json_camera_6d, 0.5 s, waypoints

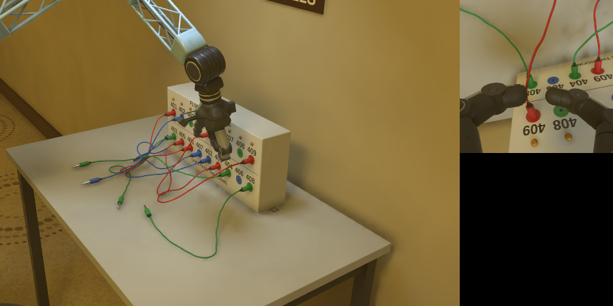R -28 1 1592, 13 83 54, -34 -48 81, 21, tips 0 -23 158, 30 125 157, 0 21 160, -30 125 157. Base. Camera 888, 3 -90 -43
{"arm": {"position": [-0.028, 0.001, 1.592], "rotation": [-0.932, 0.291, -0.218, -0.339, -0.475, 0.812], "gripper": 0.021, "thumb": [0.000, -0.023, 0.158], "index": [0.030, 0.125, 0.157], "middle": [0.000, 0.021, 0.160], "ring": [-0.030, 0.125, 0.157]}, "base": [0.000, 0.000, 0.000]}

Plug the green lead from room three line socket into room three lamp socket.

{"arm": {"position": [-0.123, -0.007, 1.607], "rotation": [-0.954, 0.074, 0.292, 0.226, -0.466, 0.856], "gripper": 0.021, "thumb": [0.000, -0.024, 0.158], "index": [0.030, 0.125, 0.157], "middle": [0.000, 0.021, 0.160], "ring": [-0.030, 0.124, 0.157]}, "base": [0.000, 0.000, 0.000]}
